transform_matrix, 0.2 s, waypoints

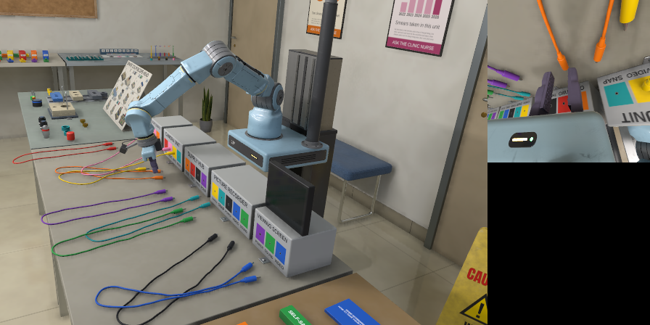R 589 122 46, -24 9 -97, -34 -94 -1, 24. Base. Camera 1022 1463 630, -48 -80 -37, -87 49 7
matrix: 0.909 -0.340 -0.243 0.589 -0.326 -0.941 0.094 0.122 -0.261 -0.006 -0.965 0.046; gripper: 0.024
base: 0.000 0.000 0.000

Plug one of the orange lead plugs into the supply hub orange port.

matrix: 0.913 -0.330 -0.241 0.585 -0.317 -0.944 0.093 0.124 -0.258 -0.008 -0.966 0.025
